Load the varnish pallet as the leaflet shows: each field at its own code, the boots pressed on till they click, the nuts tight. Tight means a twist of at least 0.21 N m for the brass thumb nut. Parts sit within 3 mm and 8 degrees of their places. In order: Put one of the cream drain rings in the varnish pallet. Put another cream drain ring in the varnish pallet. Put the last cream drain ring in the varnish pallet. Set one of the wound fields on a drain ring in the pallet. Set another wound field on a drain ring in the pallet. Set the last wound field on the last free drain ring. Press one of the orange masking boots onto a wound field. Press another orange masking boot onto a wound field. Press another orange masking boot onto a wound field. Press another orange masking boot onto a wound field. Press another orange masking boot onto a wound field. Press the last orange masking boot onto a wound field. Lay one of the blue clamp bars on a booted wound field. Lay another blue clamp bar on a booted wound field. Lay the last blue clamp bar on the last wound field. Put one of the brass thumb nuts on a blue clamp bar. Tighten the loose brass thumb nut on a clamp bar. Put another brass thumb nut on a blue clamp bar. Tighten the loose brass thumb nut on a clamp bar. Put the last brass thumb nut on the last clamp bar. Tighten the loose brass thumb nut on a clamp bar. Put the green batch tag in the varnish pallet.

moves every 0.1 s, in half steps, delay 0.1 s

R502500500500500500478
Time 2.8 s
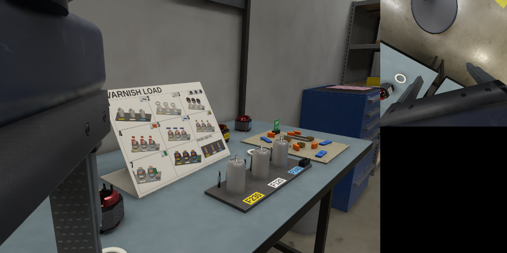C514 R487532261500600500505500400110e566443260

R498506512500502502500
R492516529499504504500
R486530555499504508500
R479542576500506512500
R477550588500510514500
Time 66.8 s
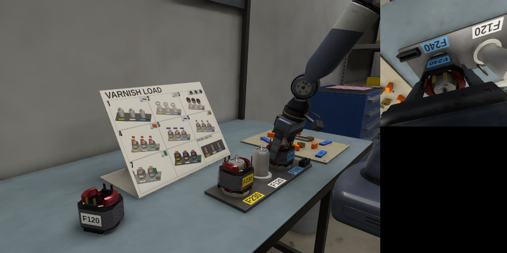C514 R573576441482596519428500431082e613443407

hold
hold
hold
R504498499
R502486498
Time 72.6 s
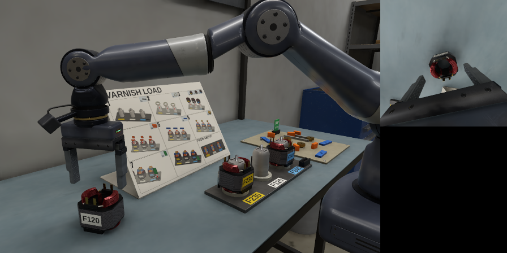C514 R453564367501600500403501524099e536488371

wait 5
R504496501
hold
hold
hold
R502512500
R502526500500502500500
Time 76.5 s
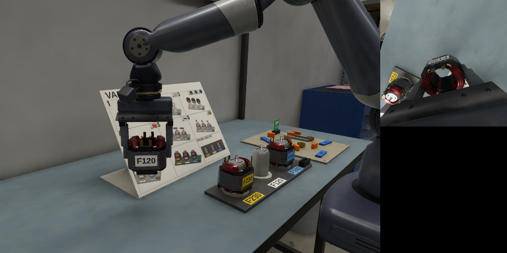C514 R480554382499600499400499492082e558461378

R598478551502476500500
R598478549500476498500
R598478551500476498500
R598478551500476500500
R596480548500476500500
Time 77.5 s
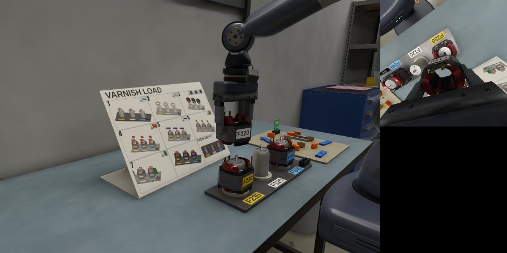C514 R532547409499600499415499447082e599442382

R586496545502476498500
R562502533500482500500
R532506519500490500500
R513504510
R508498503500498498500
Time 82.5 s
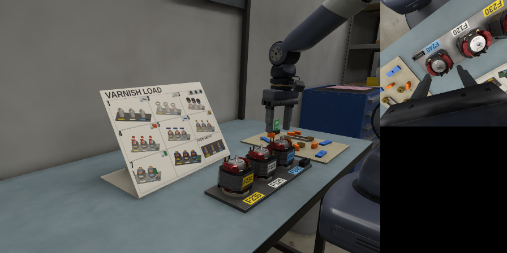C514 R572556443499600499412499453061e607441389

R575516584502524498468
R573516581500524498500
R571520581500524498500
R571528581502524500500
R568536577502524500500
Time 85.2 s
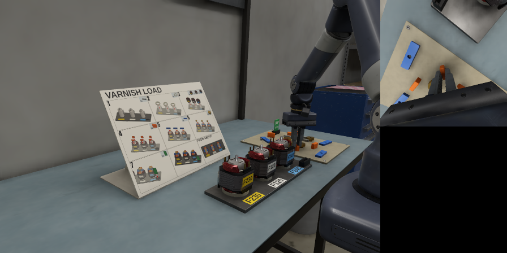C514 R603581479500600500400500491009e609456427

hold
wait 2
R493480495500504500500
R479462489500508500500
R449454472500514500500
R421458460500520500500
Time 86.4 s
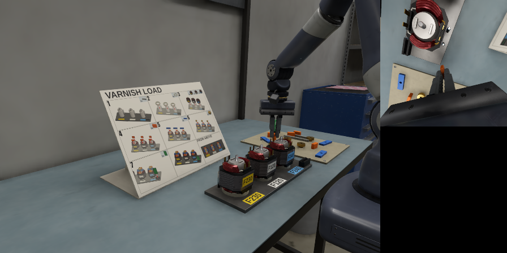C514 R574567465500600501401500517007e600449411

R412476439498524502500
R417474433498524502500
R422476428500524502500
R428476423500524502500
R431476417498524500500
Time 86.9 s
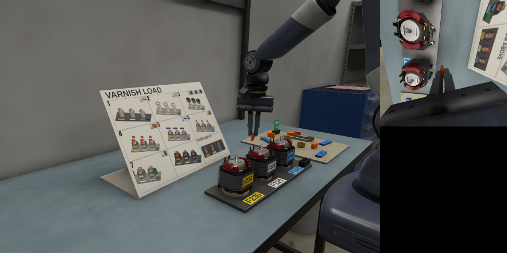C514 R553561449500600501407500537007e594446401

R438476412498524500500
R445476409500524502500
R449478406500524502500
R449480404498524500500
R449486408498524500500
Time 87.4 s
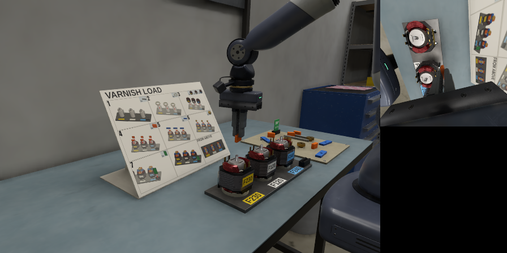C514 R535555422500600501420499559007e593444389

R454492414498522502500
R469502439498516502500
R483510467498510502500
R492510487500506500500
R497504493500504500500
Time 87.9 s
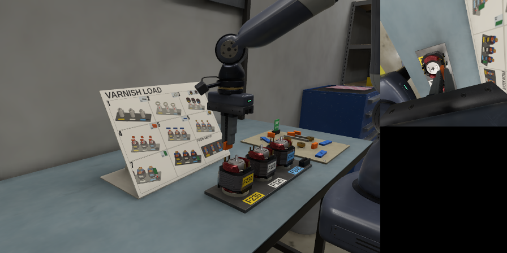C514 R526555405500600500430500571007e590444384

hold
R502500500
R502500500
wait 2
R502510500
R502520500
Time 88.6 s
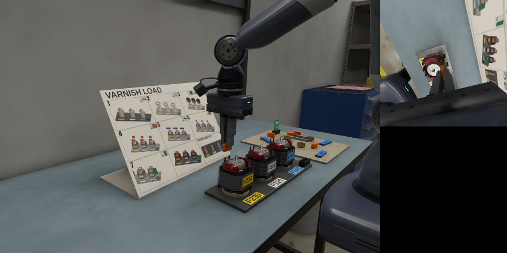C514 R525555404500600500431500572007e589444384

R502522500
R502518500
R502516500
R502514502
R502510500
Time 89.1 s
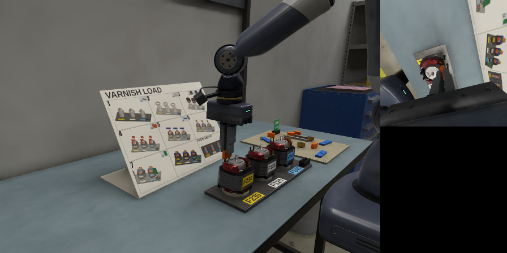C514 R525561404500600500430500572007e586445385

hold
hold
hold
R502508500
R502518500
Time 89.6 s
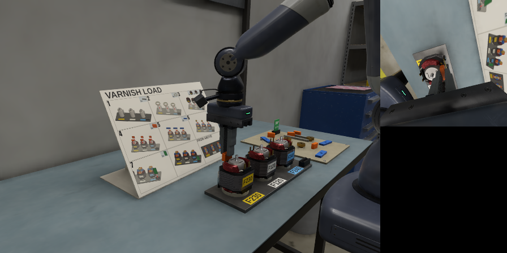C514 R525562404500600500430500572010e585446385

R502520500
R502524498
hold
R502526498
hold
hold
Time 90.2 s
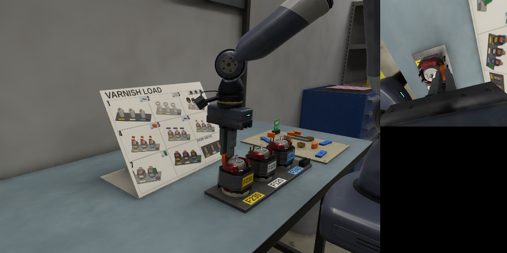C514 R525563405499600501430499572011e584446385

R502510498
R502498498
R502494498
hold
hold
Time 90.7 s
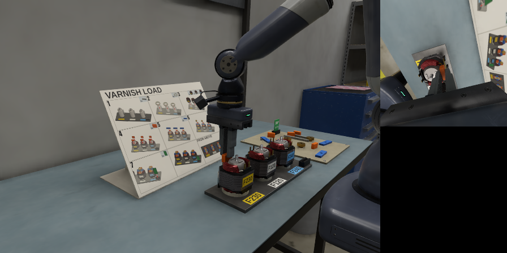C514 R525562405499600501430499572011e585446385

hold
R502498500498502500510
R502498500498502500508
R502498500500500498500
hold
R502498500
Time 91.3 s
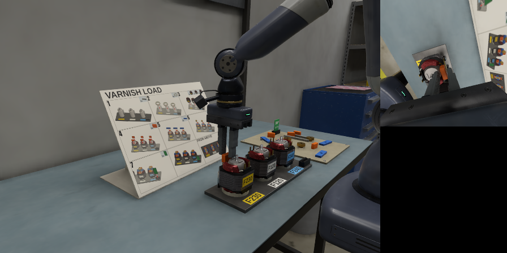C514 R525562404500600500431500572021e585446385

R506480503
R513462510
R540464532
R569476555500502500506
R583486567500504500500
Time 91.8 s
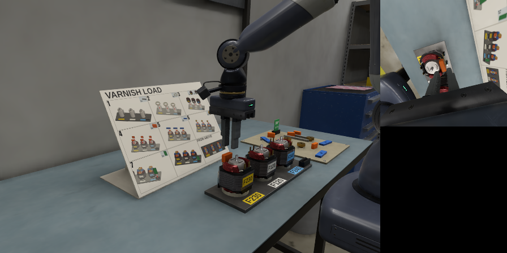C514 R527557406500600500431500572019e591444385

R585496569
R587502569500502500500
R587502569
R585504569500502498500
R585504569
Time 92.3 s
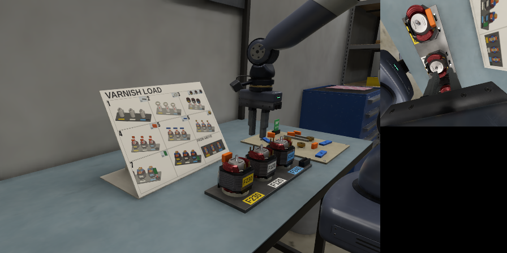C514 R552555426499600500433500574025e603441386

R585506569502502498500
R587506569502502500500
R587504569500502500500
R585504571500502498500
R585506571502502498500
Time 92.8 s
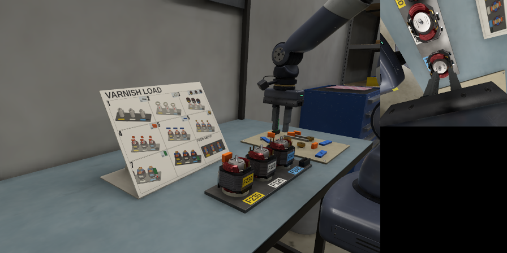C514 R573556443499600499434500575025e607441390

R585504569502502498500
R587504571
R587506571500502498500
R585508569500504498500
R585512569
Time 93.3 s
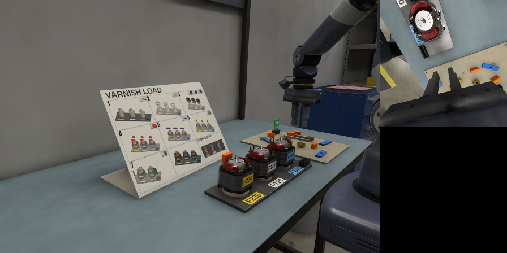C514 R599557464499600499436500577025e611444401

R583524569
R579538566502502498500
R567556554
R551570542500502498500
R529560524
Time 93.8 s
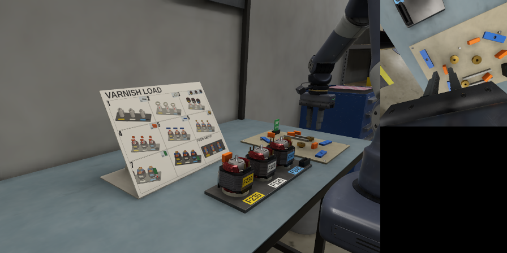C514 R620566481499600500438500578025e617451418

R511540510
R502520500
R500510500
R500504500
hold
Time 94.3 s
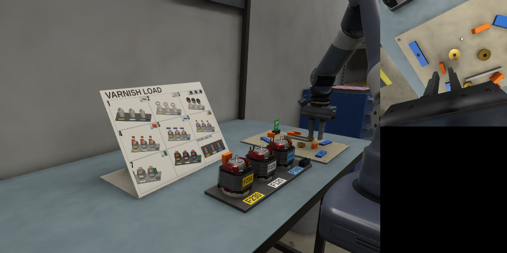C514 R624575484500600499438501578025e619456427

R500500498
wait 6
R498500498
hold
hold
hold
R501508496
R499520494502498502500
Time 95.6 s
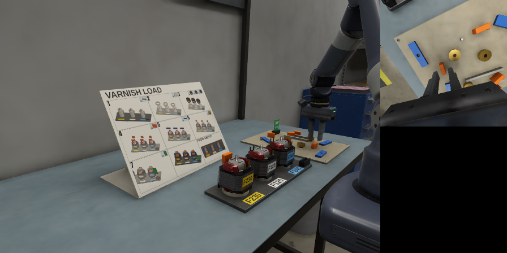C514 R623576484500600500438501578025e619456427

R499524496
R500520498
R500510498
hold
hold
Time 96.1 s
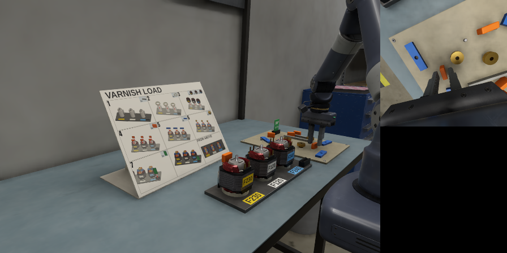C514 R623581484499600500437499578025e620458429

R500500498500500500475
hold
hold
R500498500
hold
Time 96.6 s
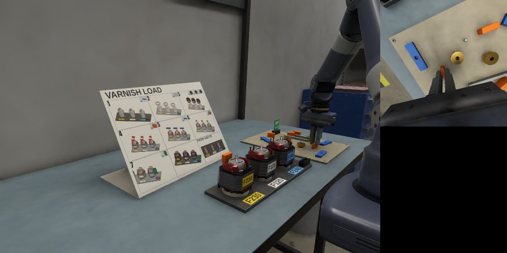C514 R623581483499600500437499578008e620458429

hold
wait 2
R497482492
R491464480
R475458452500498500500
R460462427
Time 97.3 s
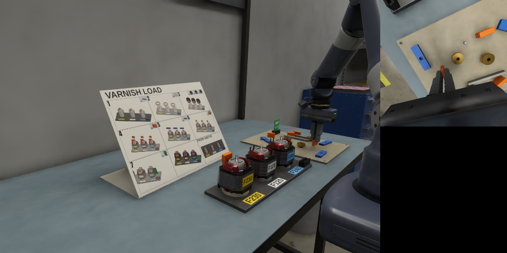C514 R622576481499600500437499578007e619455426

R452468414500498500500
R451474408500498500500
R453478408498498500500
R451480408498498500500
R449480410
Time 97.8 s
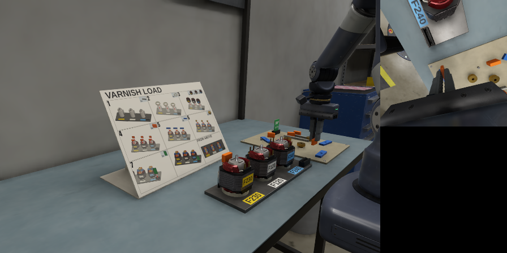C514 R610569459500600501436499576007e614445405

R447480409500498502500
R444482415
R439482418498498500500
R433480421498498500500
R430480425498498502500
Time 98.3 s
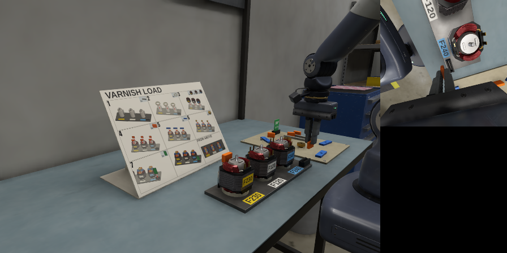C514 R595564435501600501434500575007e613440384

R426480429
R421480432498498502500
R416480437
R415480443498498502500
R411480447
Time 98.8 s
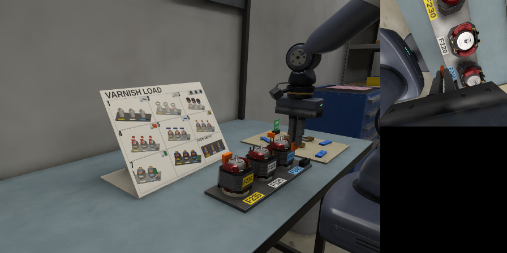C514 R572558414501600501433500574007e617440374

R409482448498498502500
R409484448
R409484448500498502500
R410490449
R418496454498498500500
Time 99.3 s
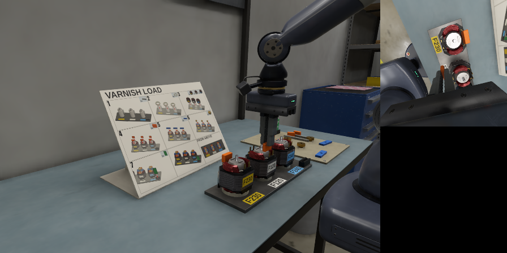C514 R548553400500600501431499573007e610440378

R440506467
R466512481
R485508492
R494504499500500502500
R498502500
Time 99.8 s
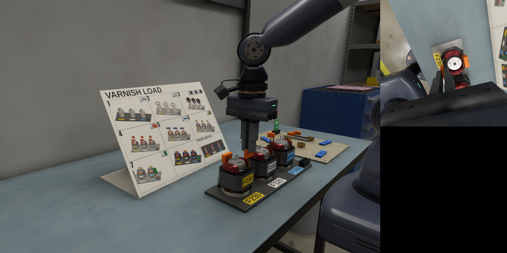C514 R537555393501600500431500572007e599441379

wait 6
R502500502
hold
R502498502
hold
hold
R500510502
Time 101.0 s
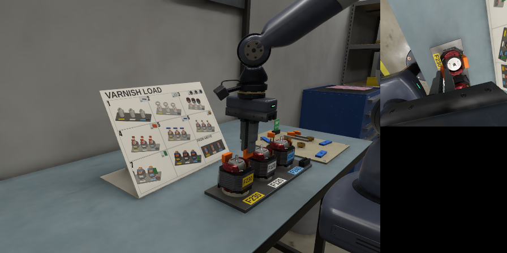C514 R536555393500600500431500572007e599441379

R500518502
R500520502
R502518500
R502516500500500502500
R502512500
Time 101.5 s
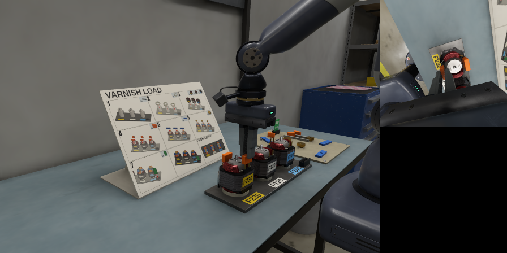C514 R536559393500600500431500572009e595442380

hold
hold
hold
R502510500
R502520500
R502522500
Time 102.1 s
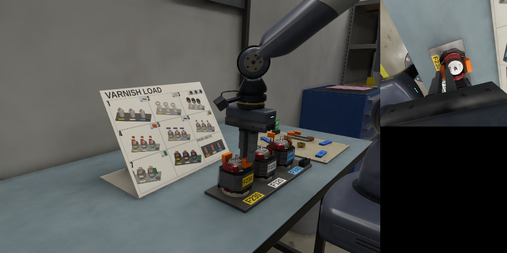C514 R536562393499600500431499572011e594443380

R502524502
R502526502
hold
hold
R502510502
R502498502
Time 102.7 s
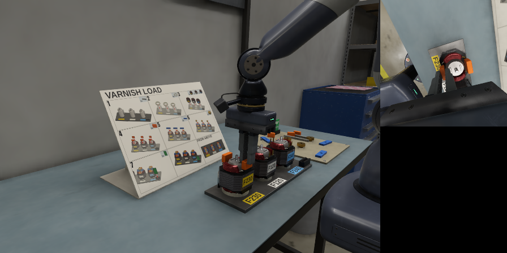C514 R536563393499600500431499572011e593443380

R502496502
R502494502
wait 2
R502496500
R502498500500500500510
R502498502500500500508
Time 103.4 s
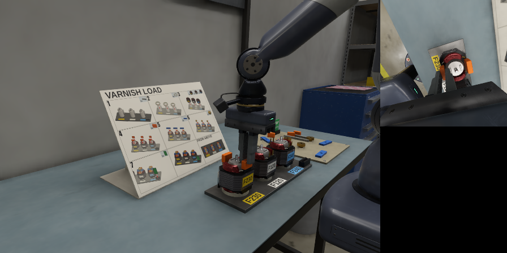C514 R536562393499600500431500572011e594443380

hold
R502500500
R502498500
R502480502
R502462512500504500500
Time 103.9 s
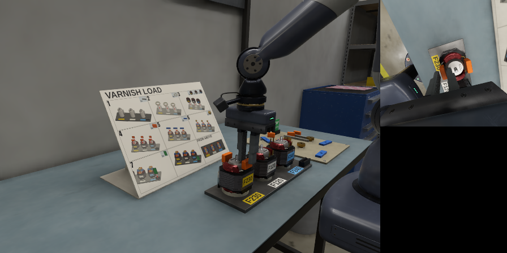C514 R536562394500600500431500572019e594443380

R501466549500514500500
R497480587500522500506
R495498604500526498500
R498510609500526498500
R506516608500524500500
